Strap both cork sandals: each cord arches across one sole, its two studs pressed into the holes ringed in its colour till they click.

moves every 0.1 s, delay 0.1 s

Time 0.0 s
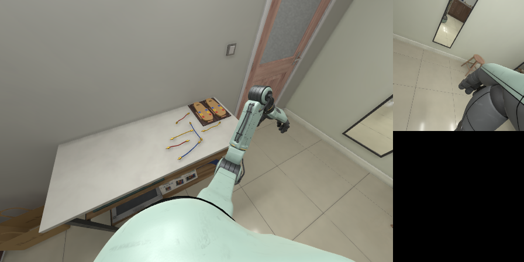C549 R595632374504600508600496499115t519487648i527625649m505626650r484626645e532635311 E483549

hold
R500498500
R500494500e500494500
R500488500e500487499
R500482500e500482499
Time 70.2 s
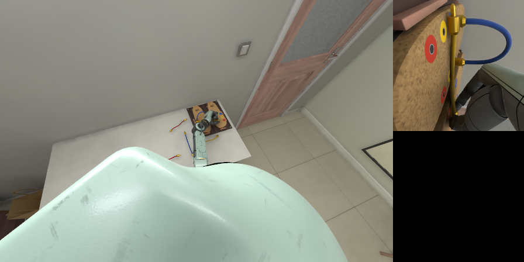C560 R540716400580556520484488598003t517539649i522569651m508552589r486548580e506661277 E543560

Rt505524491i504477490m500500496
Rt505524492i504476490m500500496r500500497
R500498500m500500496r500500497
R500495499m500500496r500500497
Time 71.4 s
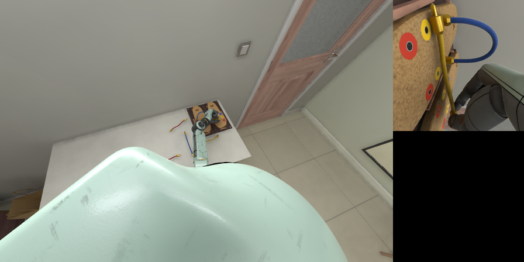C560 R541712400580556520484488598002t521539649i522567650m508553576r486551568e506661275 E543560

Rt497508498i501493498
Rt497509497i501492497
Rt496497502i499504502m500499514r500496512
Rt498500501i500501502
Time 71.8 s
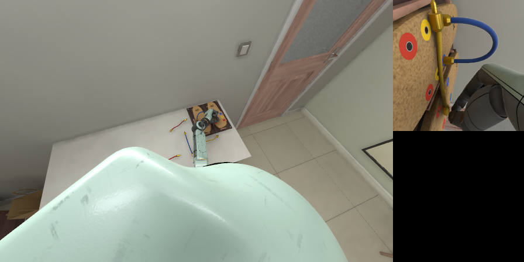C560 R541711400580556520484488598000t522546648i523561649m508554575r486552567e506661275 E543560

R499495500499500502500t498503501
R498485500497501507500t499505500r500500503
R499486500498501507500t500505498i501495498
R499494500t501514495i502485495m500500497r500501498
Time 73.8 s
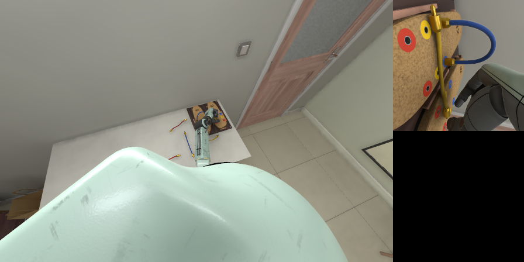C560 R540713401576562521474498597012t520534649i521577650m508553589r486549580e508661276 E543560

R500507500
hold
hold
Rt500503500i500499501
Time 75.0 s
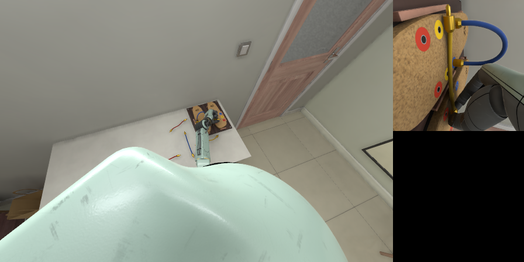C560 R540716402576562522473499596002t520541649i521571652m508553589r486549580e508661276 E543560

Rt503525490i505472488
Rm500500496r500500496
R500500499t503524491m500500496r500500497
R500497499i504472489m500500496r500500497
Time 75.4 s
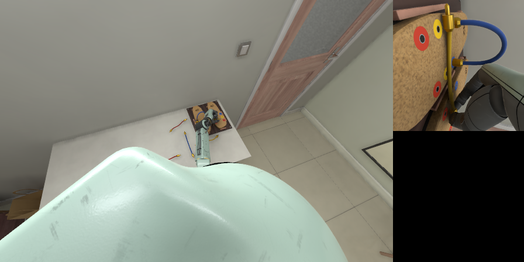C560 R540715402576562522473499596000t519543648i523570651m508553584r486549575e508661276 E543560

R500491499i503473489m500500496r500501497
R500486500t504521493i504477491m500500496r500501497
R500490500t504514496i503484495r500501497
Rt504512496i500486495m500500497r500501497
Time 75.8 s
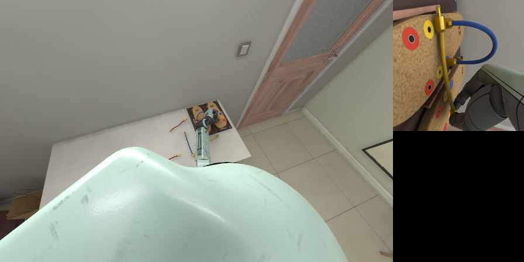C560 R540712401575562522473499596000t519543649i525569651m508553579r486550571e508661275 E543560

Rm500501497
Ri501487495r500501498
Rt503514496i501488496r500501499
R501497499500500501500
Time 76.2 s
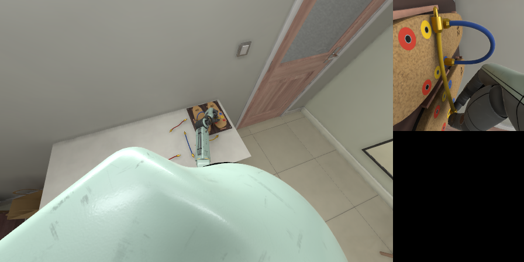C560 R540711401575562522473499596001t520541649i522569651m508554576r486551568e508661275 E543560

R500485497499501507500
R500472494497502513500
R499462492496503519500t502515496i502486496
R499457490495504524500t503518494i503483494
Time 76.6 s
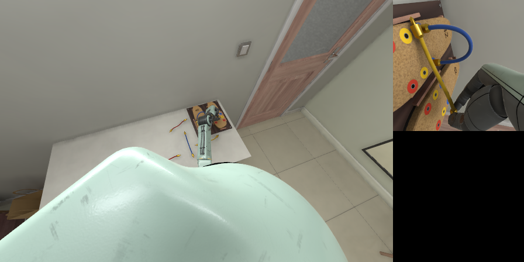C560 R540704399567572518475498597001t520542649i521570651m508554576r486551568e509662274 E543560

R499458488495506527500t503520494i503480493
R499463485495509529500t503522492i504477491
R499475483496513531500t504524491i505475490
R500488481497517530500t504526490i505474489
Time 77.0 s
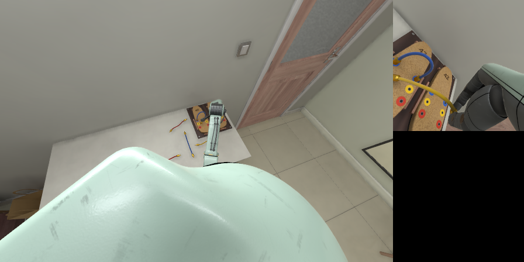C560 R538687393533594508487496599000t520542649i522569651m508554576r486551568e513660278 E543560

R501496479497522527500
R501499480496526523500t508524491i496474488
R501500481494529517500t511524491i504474489
R500500482492531512500
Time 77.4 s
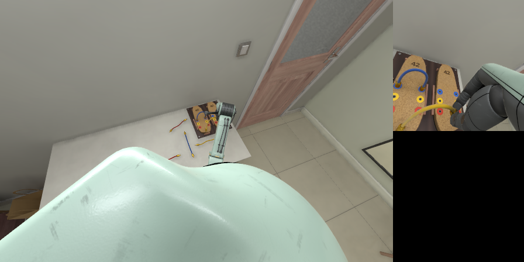C560 R536686384496600499523502597000t519549647i523561649m508554576r486551568e516661277 E543560

R500500483491531511500t503518493
R500501484490531511500t500495502i499505502m500499503r500499502
R500500489493523508500t500499502i500502502m499499514r500497512
Rt501501501i500500501
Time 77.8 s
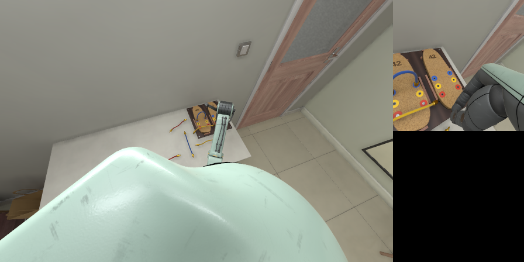C560 R535686376476597493562520576000t519547648i522564650m508553578r486550569e516660277 E543560

Rt500504500m500500509
R500500501499500500500t501509497i501490497m500500501r500500501
Rt502513495i502486495m500500496r500500496
R500500500t501504498i501494498
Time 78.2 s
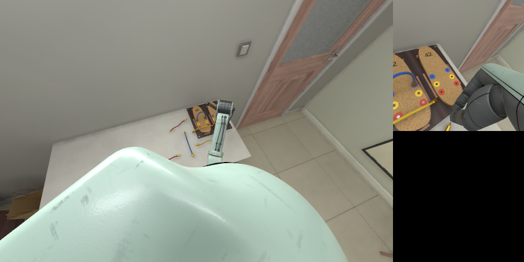C560 R535686376475596493565523573000t519549648i522563650m508552589r486548579e516660278 E543560

R500500500t501503499i501497499
R499503502502496497500t501499500i500502500r501500500
R498507504504491493500t500490500i498512501m500500502r500500503
R497512506506486489500t500484500i497518501m500500504r500500504
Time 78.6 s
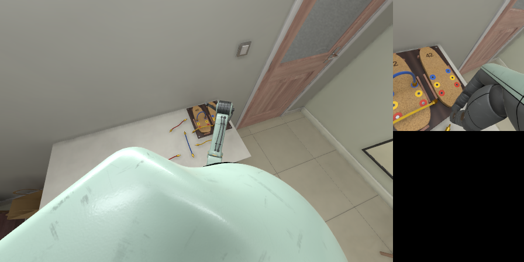C560 R535687376478597493562519576000t519547648i522564650m508553585r487548576e515660278 E543560

R497514507507482486500i498515500m500500504
R497516507508481485500t500492500r500500502
R497516507508481485500
R497517507508480485500
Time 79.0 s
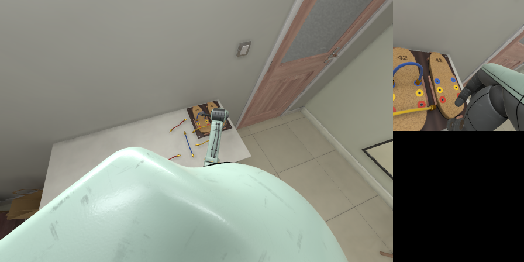C560 R535694380500600500541500591015t519532648i520580650m508553590r487548580e513663271 E543560

R497517507508480485500
R497517507508480485500
R497518507508480485500
R498518507508481486500
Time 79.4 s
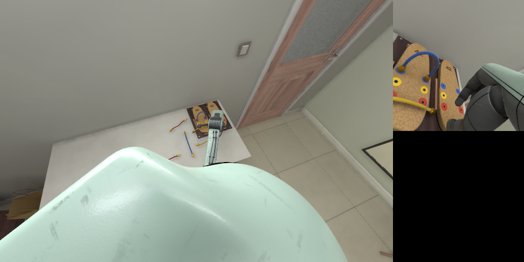C560 R534701384521597515509483598016t519531648i520580650m508553590r487548580e511665263 E543560

R499517506507481486500
R499514505505484488500
R499510504504489492500
R500505502503494496500
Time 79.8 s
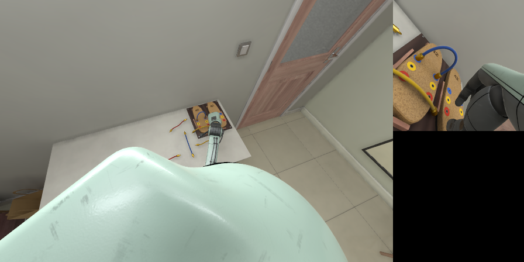C560 R534707387533589530480476595016t519531648i520580650m508553590r487548580e510665258 E543560

R500502500
hold
hold
R494510501500499499500
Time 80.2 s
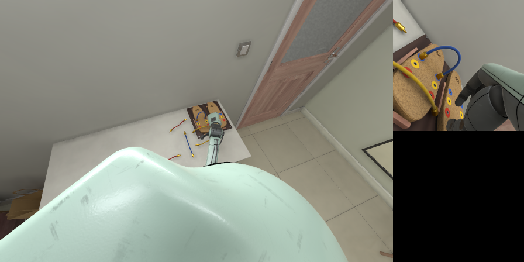C560 R534708388534588533477474594016t519531648i520580650m508553590r487548580e510665257 E543560

R488520503501499498500
R490522504501499498500
R494518503
R497514503
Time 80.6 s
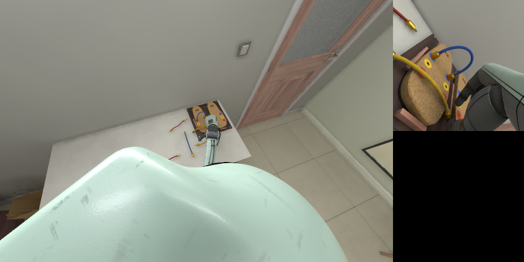C560 R531716389536587534475474593016t519531648i520580650m508553590r487548580e510665257 E543560

R499510502
hold
R500501500
Rt501501501i500497500
Rt501504501i500494500
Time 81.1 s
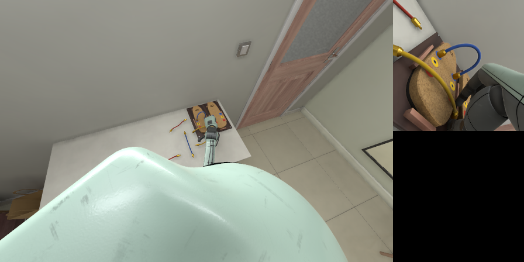C560 R530719390536587534475474593016t518532648i520580650m508553590r487548580e510665258 E543560

Rt501505500
Rt501506500i501494500
Rt501506500i501494500
Ri501494500
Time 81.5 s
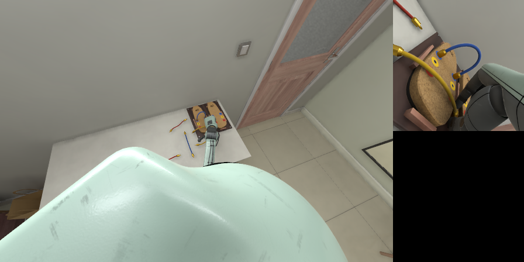C560 R530719390536587534475474593008t519536649i521574651m508553590r487548580e510665258 E543560

Rt501505500i501494500
Rt501503499i501495499
Rt501510497i502489496m500500497r500501497
Rt502517494i503482493m500500496r500500496
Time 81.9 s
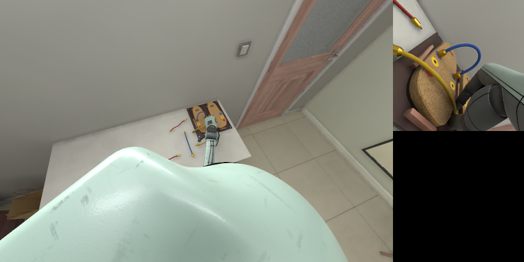C560 R530719390536587534475474593002t519540649i522570651m508553590r487548580e510665258 E543560

Ri502484494
R500497500t501510497i501490496m500500496r500500497
R500493500t501507498i501492497m500500496r500500497
R500489500t501508498m500500496r500500497
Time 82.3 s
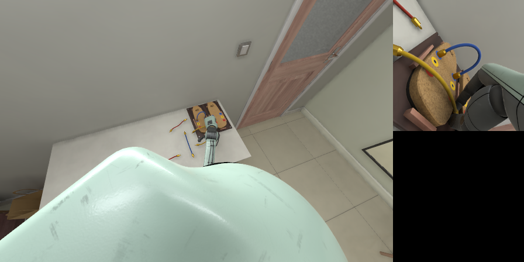C560 R530719390536587534475474593001t519541648i522569650m508553585r487548576e510665258 E543560

R500488500m500500496r500501497
R500492500m500500496r500501497
hold
Rm500500497r500501497
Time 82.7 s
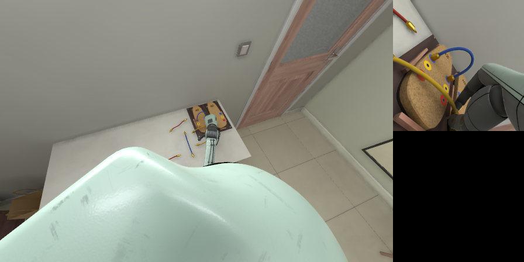C560 R530715390536587534475474593002t519540649i522569650m508553580r487549571e510665258 E543560

hold
R499497500m500501498r500501498
R493485499500501499500
R485470497501502498500r500501499
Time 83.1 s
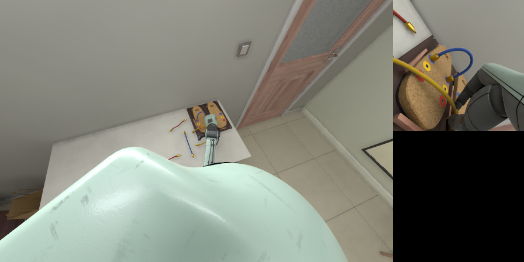C560 R529713389536587534475474593002t519540649i522569650m508554577r487551568e509665258 E543560

R480457494500503500500
R477450492499504502500t501510497i501491497
R478448491498508505500t502512497i502489497
R482452489496512508500t502513496i502487496
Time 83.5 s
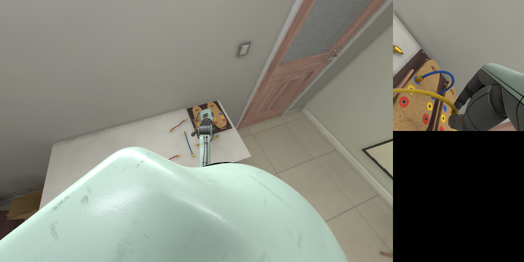C560 R520694387537587532480474595002t519540649i522569650m508554576r486551568e508666256 E543560

R492470488494515514500t502515495i502485494
R502489488492516520500t502517495i502483494
R508497489490517522500t502519494i503482493
R510498489489518521500
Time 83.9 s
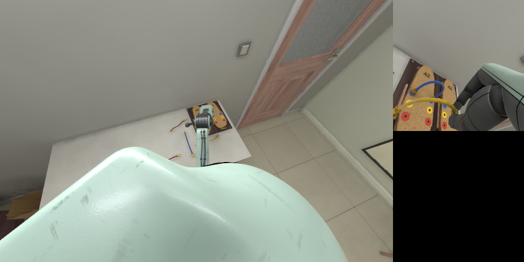C560 R518684380520597516508482598001t519541648i522569650m508554576r486551568e508665260 E543560

R509499488487520519500t503518494
R508500487486521516500
R509500487486522514500
R510500487486523512500
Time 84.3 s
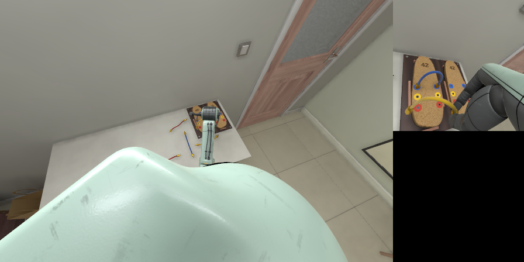C560 R520684374494600495539506592001t519541648i522569650m508554576r486551568e509663269 E543560

R510500487487523513500
R509501486490523515500
R509501486495523516500
R509501486498524516500
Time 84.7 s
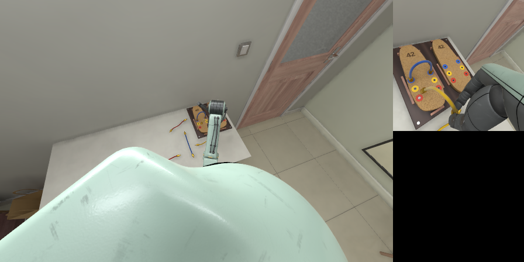C560 R523684367469594486564532570001t519541648i522569650m508554576r486551568e512661276 E543560

R507501488501525514500t503515495i503484494m500500499
R504501492504526512500t502509497i502490496
R501502499505527509500t501507498i501492497
R499503504506528507500t501508498
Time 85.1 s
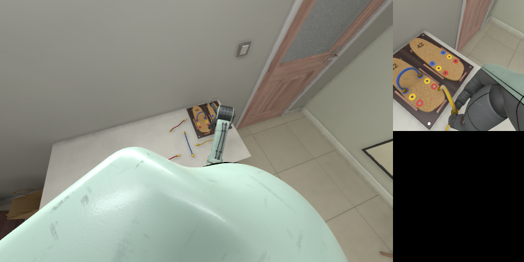C560 R524684364448585506579545543002t519541648i522569650m508554575r486551568e514663271 E543560

R496504511506528506500t501510497i501490497
R494505516506528506500t502512496i502488496
R493506519505527509500t502514496i502486496
R492508521505525513500t502515495i503484494
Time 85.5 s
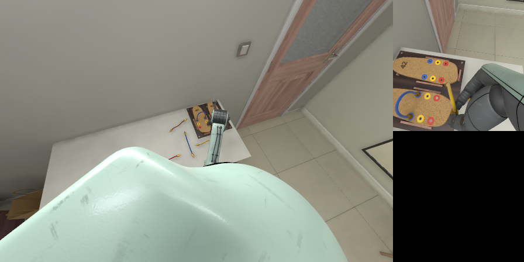C560 R523685371449578536585551511002t519541648i521569650m508554575r486551568e512664266 E543560

R492509523507523515500t502517495i503482494
R490511524508522515500t502518494i503481493
R484517526507519510500
R478524526504515502500
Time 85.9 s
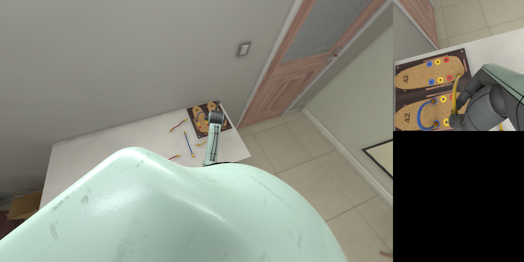C560 R518690382451562561572569489001t519541648i521569650m508554575r486551568e511664267 E543560

R472529522499509490500
R470531516494503480500
R475526509491500475500
R483518505489500473500
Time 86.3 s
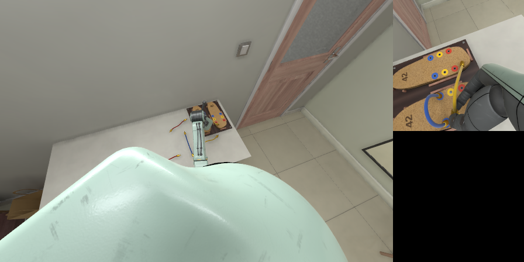C560 R507703391470571563582553479001t519541648i521569650m508554575r486551568e506662272 E543560

R489511503489500473500
R491508502490500475500
R494506501492500480500
R496503501494500486500
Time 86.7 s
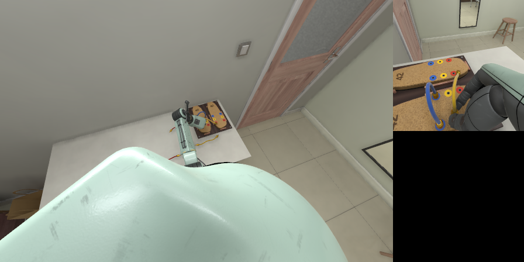C560 R504709392501586551595514474001t519541648i521569650m508554575r486551568e497658284 E543560

R498501500497500492500t502512496i502487495
R500500500t501507498i501492497
R501500500
hold
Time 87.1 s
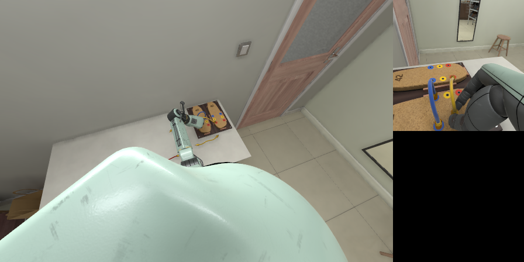C560 R504709392510588547596503473002t519541648i521569650m508554575r486551568e493655288 E543560

hold
R499504499t502509498i502490497
R499508498t502511497i502488496
R500508499500500499500t502512497
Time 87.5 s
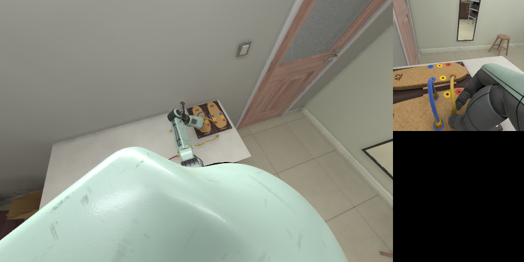C560 R504711392510588547596503473002t520541648i522569650m508554575r486551568e493655288 E543560

R500506500
R500505500i502488496
R500505500
hold
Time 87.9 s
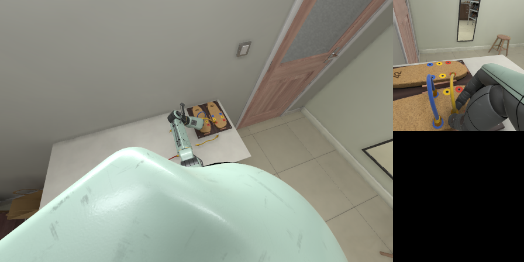C560 R504713392511587547596503473001t520541648i522569650m508554575r486551568e493655288 E543560

R500502500t501514496i502485495
Rt502517495i503482494
Rt502519493i504480492
Rt502524491i504475489
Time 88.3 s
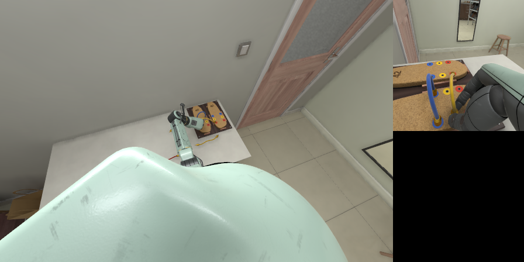C560 R504714392511587547596503473001t520541648i522569650m508554575r486551568e493655288 E543560

R500505500t503527489i504472487
R500508500t503524491i498475489
R501511499t508524491i495476488
R501513498t512525490i501474487
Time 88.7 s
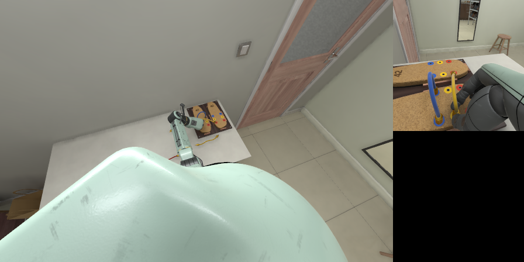C560 R503715392511587548596503473000t514543647i525567650m508554575r486551568e493655289 E543560

R500512497
Rt509527490
hold
hold
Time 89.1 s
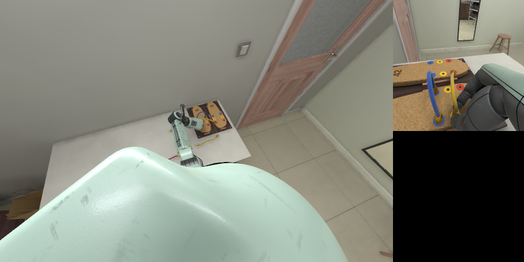C560 R503715393511587548596503473000t515542647i522568650m508554575r486551568e493655289 E543560

R500505499t504514496i503486495
R500501499t501500500i500499500
R500501500t500499500i500501500
R499499498t500501500i499499500
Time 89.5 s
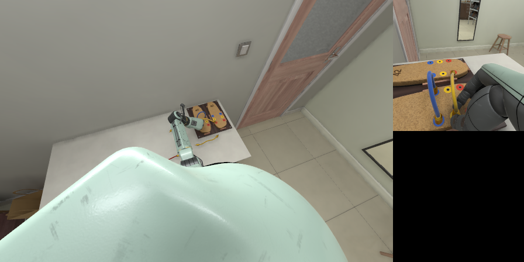C560 R503715392511587548596503473002t515541648i522570650m508554575r486551568e493655288 E543560

R497491487499499499500t500501500i500499500
R497484478498496497500t500500499i500499499
R509483485495490492500t501496500i500504499m500500501r500500501
R523487496492484487500t502491501i499509500m500500502r500498505
